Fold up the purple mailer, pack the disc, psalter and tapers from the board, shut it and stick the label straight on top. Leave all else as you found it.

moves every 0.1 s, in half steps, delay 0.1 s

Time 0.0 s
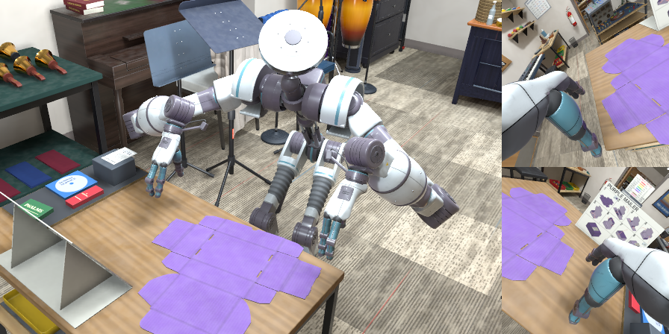C531 R436731601500600501453500412119t521486652i530630654m506630655e392729710 L563718517499600500548501588119t521513652i530370654m506370654e658734577

hold
R500496500 L500496500
R500486500e497474507 L500486500e500488500
R500472500e496454511 L500472500e500474502
R500458502e496442513 L500460502e501462504
R502452502498500500500e497442509 L500452502e498458502
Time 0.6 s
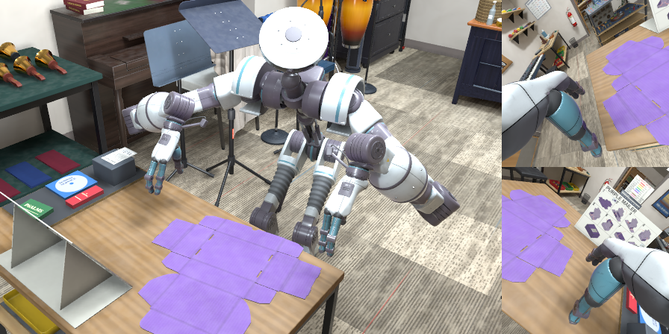C531 R436727601500600501453501412119t521486652i530630654m506630655e391724711 L563714517499600500548501588119t521513652i530370654m506370654e658732577

R500446500e499440506 L500446500e496456501
R500446500e499442504 L500446500498500500500e494454501
R498450500e501446504 L500450500e498456502
R500460500e501452506 L500458500e501460504
R500460500e501452506 L500460500e498460502
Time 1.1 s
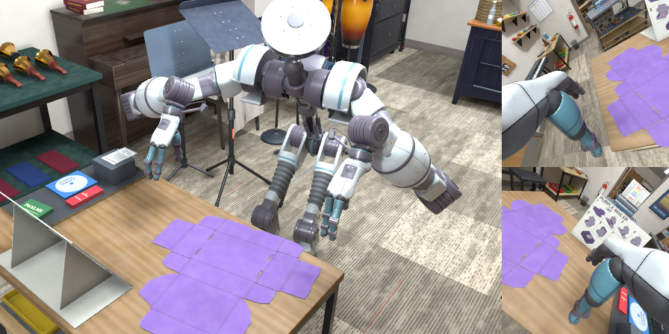C531 R436713602500600500453500412119t521486652i530630654m506630655e391709712 L563701517499600499548501588119t521513652i530370654m506370654e657720577

R500458500e501452504 L500458500e498460502
R500458500e501454504 L500458500e498460502
R500458500e501454504 L500458500e498460502
R500460500e501454504 L500460500e498460502
R500460498e501454504 L500460500e498460502
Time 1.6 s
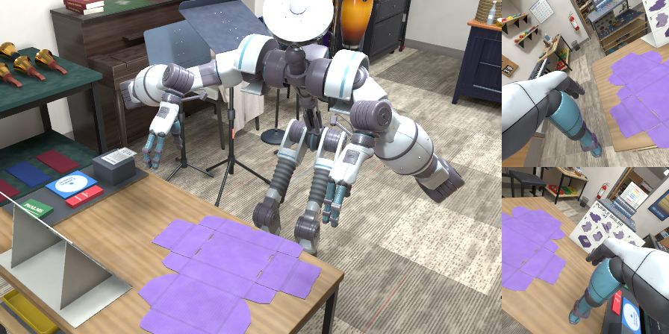C531 R436703601500600500453500412119t521486652i530630654m506630655e391697713 L563690517499600499548502588119t521513652i530370654m506370654e657709578

R500460500e503456504 L500462500e498460502
R498456500e503454504 L500458500e498460502
R500460500e503454506 L500458500e498460502
R500462500e503452506 L500460500e499458504
R500464500e503452508 L500462500e499458506
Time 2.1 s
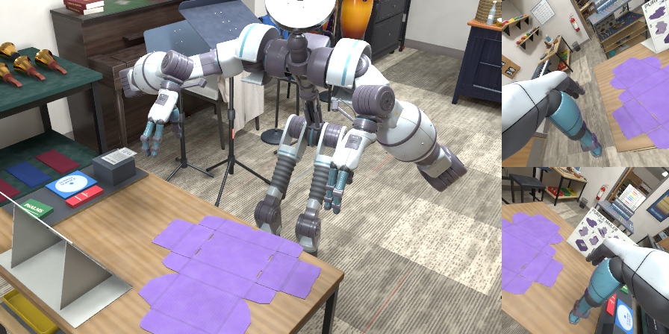C531 R436692601500600500453500412119t521486652i530630654m506630655e391685714 L564679517499600499548501588119t521513652i530370654m506370654e656699578

R500468500e504452512 L500468500e501460510
R500480500e504460512 L500482498502500500500e503470510
R500494500502500500500e501476506 L500496498
Re500496500
R500500498
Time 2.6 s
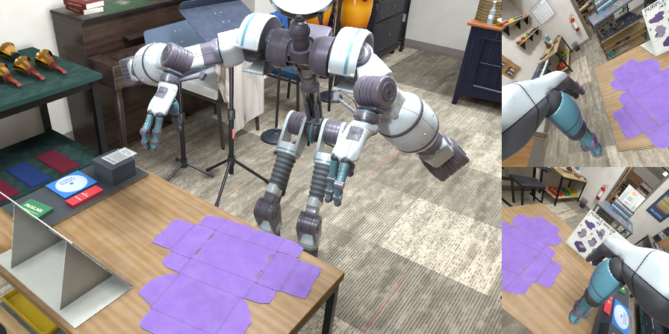C531 R436687602500600501453501412119t521486652i530630654m506630655e392674716 L563674517499600500548500588119t521513652i530370654m506370654e656690580

hold
hold
L500498502
B500502499
B499506497
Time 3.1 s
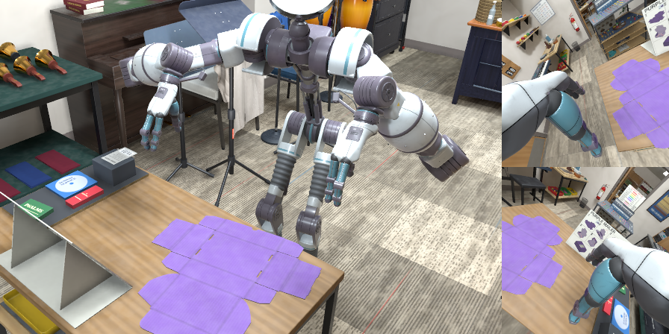C531 R436687601500600501453501412119t521486652i530630654m506630655e392675716 L563674517499600500548501588119t521513652i530370654m506370654e656690580

B498511495
B497517493
B496522490
B495526488
B494529486
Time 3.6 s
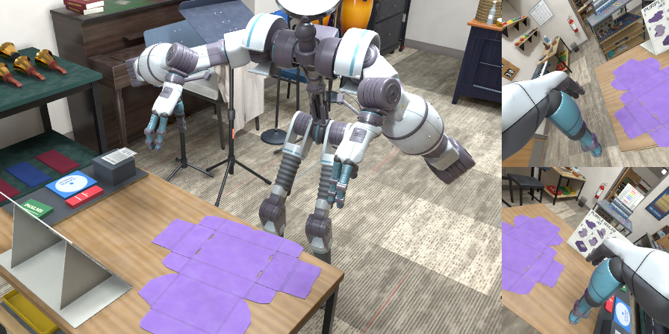C531 R440687602500600501451501413119t521486652i530630654m506630655e398675718 L566674515499600500550501587119t521513652i530370654m506370654e660690576

B494532485
B493535484
B493537483
B493538483
B493538482
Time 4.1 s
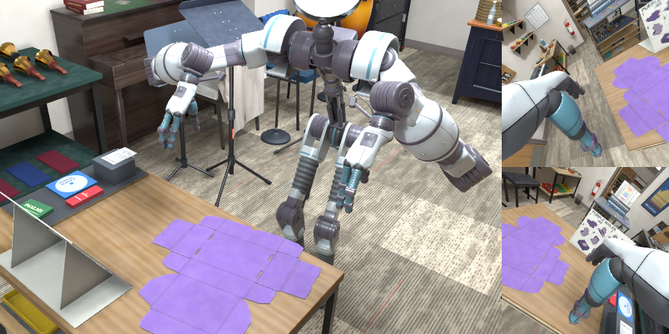C531 R451687604500600501446501416119t521486652i530630654m506630655e415675721 L571674509499600500555501584119t521513652i530370654m506370654e668690566

B493538483
B494537483
B494535484
B494533485
B494530486
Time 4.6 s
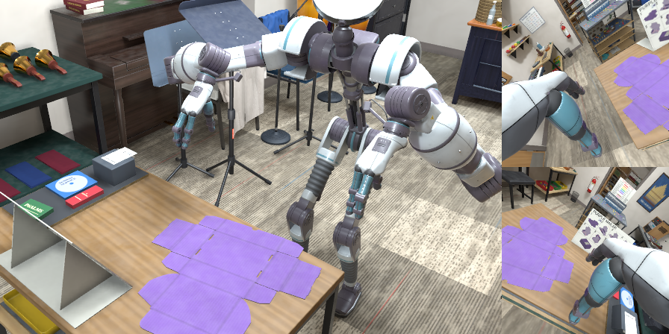C531 R463687604500600501441501420119t521486652i530630654m506630655e434675724 L577674503499600500560501580119t521513652i530370654m506370654e677690553

B495526488
B496521490
B497517492
B498512494
B499507497
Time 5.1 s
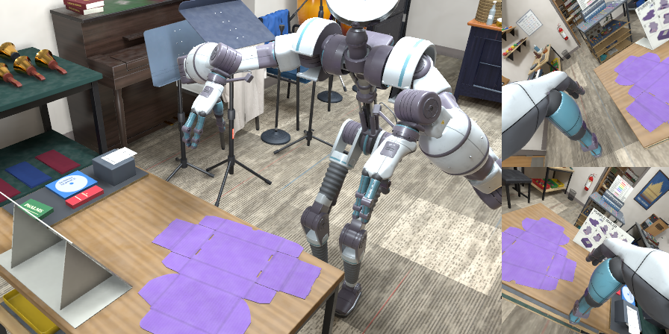C531 R470687605500600501438501422119t521486652i530630654m506630655e447675725 L580674499499600500563501578119t521513652i530370654m506370654e683690544

hold
hold
hold
E493500
E471500
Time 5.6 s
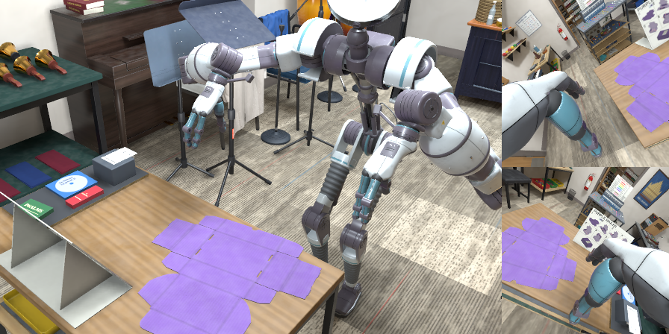C531 R470687605500600501437501422119t521486652i530630654m506630655e449675725 L580674498499600500563501578119t521513652i530370654m506370654e684690543

E439500
E410501
E397501
E406501
E434500
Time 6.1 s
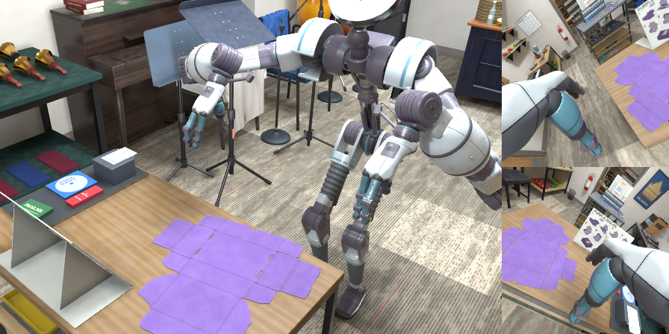C531 R471687605500600501437501422119t521486652i530630654m506630655e449675725 L580674498499600500563501578119t521513652i530370654m506370654e684690543

hold
hold
hold
hold
hold
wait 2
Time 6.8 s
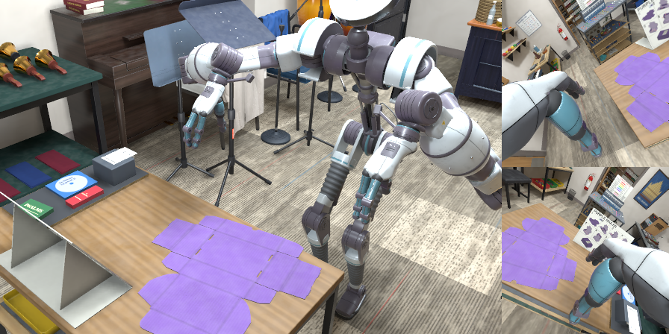C531 R471687605500600501437501422119t521486652i530630654m506630655e449675725 L581674498499600500563501578119t521513652i530370654m506370654e684690543

R501502498
R505504497498500496500
R514508493498500490500
R519512490496500486500e502504501
R528518485495502481500e500500500
R535522483495502475500e502502501
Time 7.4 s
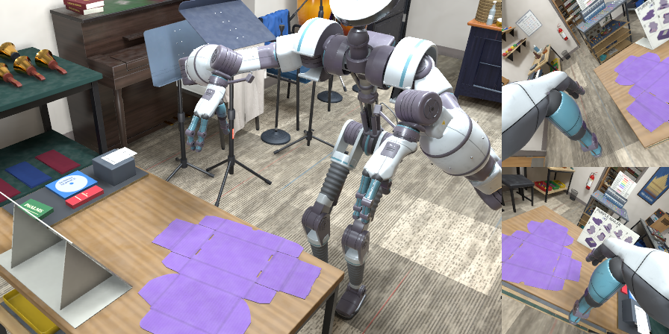C531 R474689603507600499437504422119t521486652i530630654m506630655e449676725 L581674498499600500563501578119t521513652i530370654m506370654e684690543

R546524479493502471500e502506501
R553524477493504465500e502508501
R560524475492506457500e503512500
R566522474493510450500e503512503
R572520474495512444500e503512503
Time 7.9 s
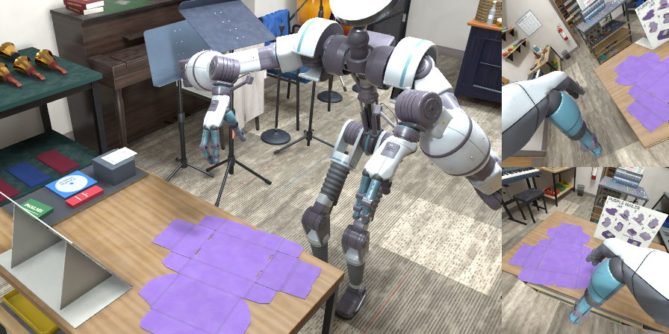C531 R489695596537592492438519424119t521486652i530630654m506630655e449677725 L581674498499600500563501578119t521513652i530370654m506370654e684690543

R574514474496514439500e505514504
R576508472497518432500e505516504
R574502471499524426500e505518507
R568496468503528422500e506518505
R561484465507530417500e506518505
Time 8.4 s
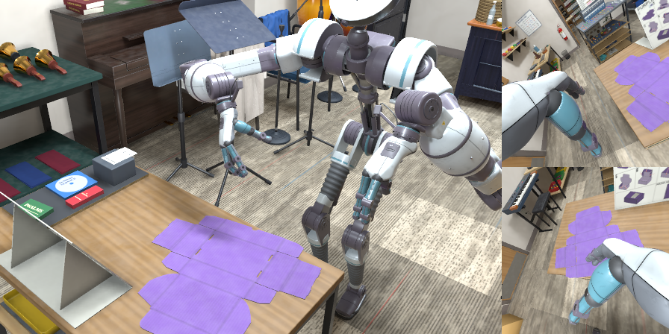C531 R510696589580557481447553434119t521486652i530630654m506630655e450681725 L581674498499600500563501578119t521513652i530370654m506370654e684691543

R549480463512534411500e507520504
R536480460519538406500e507522504
R519478456523540404500e506520505
R499482452527544400500e507522504
R478486448532546396500e508524506
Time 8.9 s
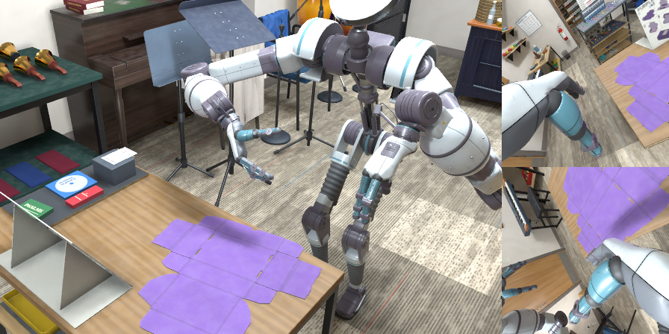C531 R521687577588489455488589457119t521486652i530630654m506630654e452685725 L581674498499600500563501578119t521513652i530370654m506370654e684690543

R463486448535548393500e509524505
R451480449533548392500e510522503
R449472455532544391500e509522502
R448458462527540390500e508520499
R451454472524538390500e507520498
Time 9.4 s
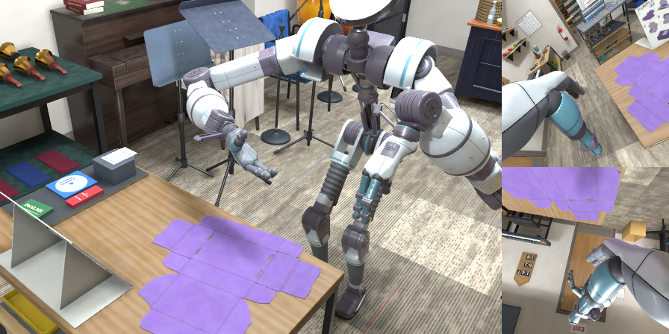C531 R507680562527449418561575473119t521486652i530630654m506630654e454691725 L581674498499600500563501578119t521513652i530370654m506370654e684690543

R451458480523534391500
R451474487523530391500
R454486493523528391500
R459502499522526393500e511522496
R466516506521526395500e511522496
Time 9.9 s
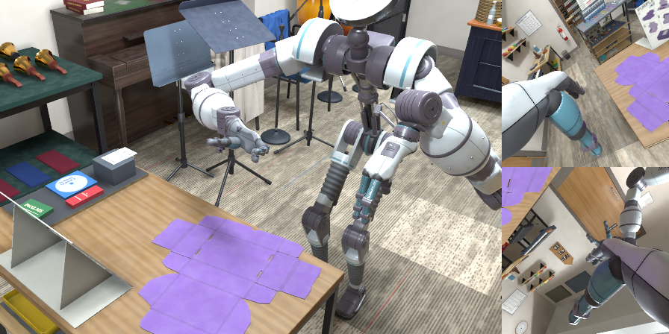C531 R492673557460478411591501459119t521486652i530630654m506630654e456695724 L581674498499600500563501578119t521513652i530370654m506370654e684690543

R471528510519526396500e511524496
R478538513518524398500e509524495
R484544516518526403500e509522495
R489546519517526408500e509520495
R491548524517528415500e511518496
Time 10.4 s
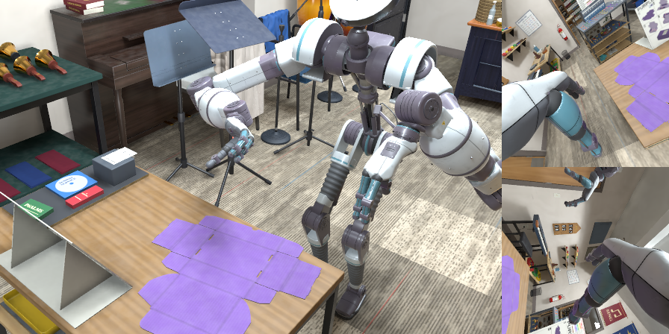C531 R485685561448540424550442436119t521486652i530630654m506630654e458700723 L580674498499600500563501578119t521513652i530370654m506370654e684691543

R497552526516528419500e510518498
R501548527516530425500e508516494
R504548529517530430500e508516494
R507544529514530436500e507516495
R510540532515528442500e507514495
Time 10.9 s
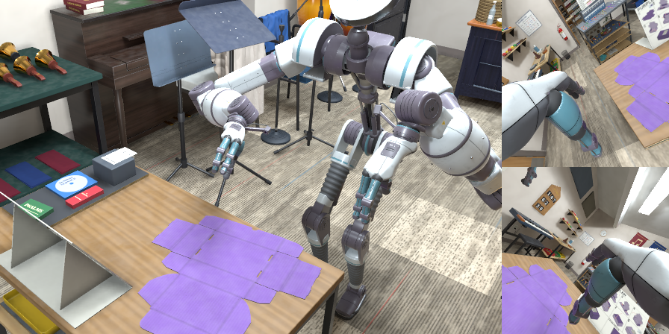C531 R485700569474578443486439422119t521486652i530630654m506630654e460705723 L581674498499600500563501578119t521513652i530370654m506370654e684690543

R513540532515528448500e507512495
R513534532514526455500e507510495
R514532530513524459500e507508495
R514528527512522463500e504510495
R512522523511522468500e502506494
